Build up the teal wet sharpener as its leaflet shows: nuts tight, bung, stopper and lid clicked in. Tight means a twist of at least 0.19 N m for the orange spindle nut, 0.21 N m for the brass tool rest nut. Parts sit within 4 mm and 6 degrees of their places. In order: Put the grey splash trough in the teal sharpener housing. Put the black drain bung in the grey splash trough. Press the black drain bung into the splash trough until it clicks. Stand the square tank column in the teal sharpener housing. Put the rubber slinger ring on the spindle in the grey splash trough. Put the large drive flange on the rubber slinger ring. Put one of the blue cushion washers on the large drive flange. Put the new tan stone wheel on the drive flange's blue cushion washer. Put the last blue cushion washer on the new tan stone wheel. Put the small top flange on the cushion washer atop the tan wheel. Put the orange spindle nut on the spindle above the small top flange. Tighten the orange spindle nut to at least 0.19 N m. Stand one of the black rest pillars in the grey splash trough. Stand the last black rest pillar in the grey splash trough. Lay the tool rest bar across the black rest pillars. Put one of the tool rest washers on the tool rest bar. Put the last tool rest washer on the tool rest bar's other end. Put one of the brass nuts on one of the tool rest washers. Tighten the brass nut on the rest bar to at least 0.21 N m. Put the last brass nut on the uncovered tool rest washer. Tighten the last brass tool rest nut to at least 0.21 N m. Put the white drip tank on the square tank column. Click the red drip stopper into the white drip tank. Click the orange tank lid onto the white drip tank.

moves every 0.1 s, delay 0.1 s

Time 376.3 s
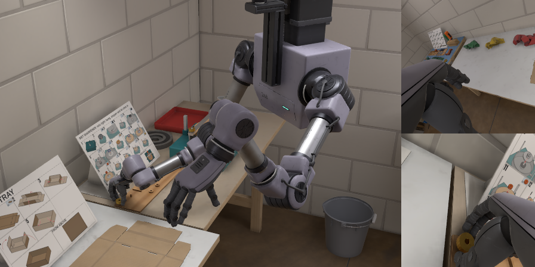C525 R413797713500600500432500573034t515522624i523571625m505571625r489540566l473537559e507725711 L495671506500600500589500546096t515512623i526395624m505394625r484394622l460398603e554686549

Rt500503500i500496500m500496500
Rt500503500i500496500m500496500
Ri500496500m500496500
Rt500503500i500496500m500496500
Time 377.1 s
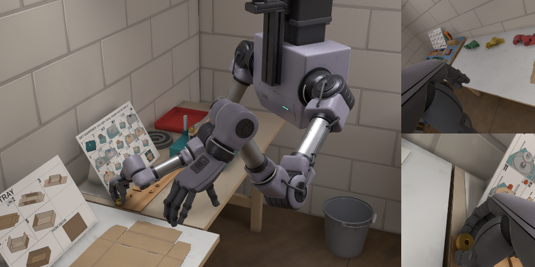C525 R413797713500600500432500573024t515526624i522565625m505565625r489540565l473538558e507725711 L495671506500600500589500546096t515512623i526395624m505394625r484394622l460398603e554686549

R500499500t501509498i500497499m500497498
R500493500t501509498i500494499m500495498r500500497l500500498
R500486500500499500500m500494498r500500497l500500498
R501481501500495500500t500509498l500500498
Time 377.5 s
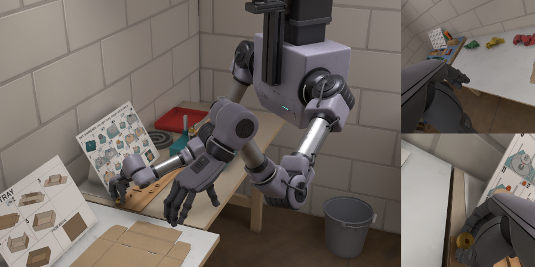C525 R413794713500600500432500573023t515527624i522565625m505565625r489540561l473538556e508725712 L495671506500600500589500546096t515512623i526395624m505394625r484394622l460398603e554686549

R504477501500491500500r500500497l500500498
R510471502500487500500t500510498l500501498
R515465502500484500500t501511497r500501497l500501498
R520461503500482499500l500501498
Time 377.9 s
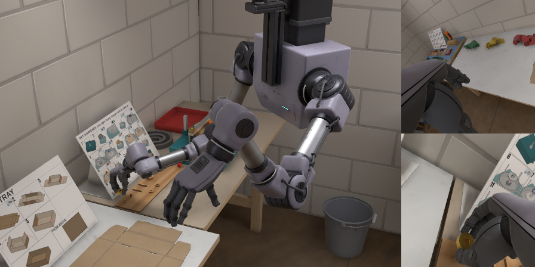C525 R417782714499600500420500560023t515526624i522564625m505564625r489540558l473538553e516728720 L495671506500600500589500546096t515512623i526395624m505394625r484394622l460398603e554685549

R524459503500482499500
R527459502500482500500r500501499l500501499
R529458502500481500500
R529459502500481499500
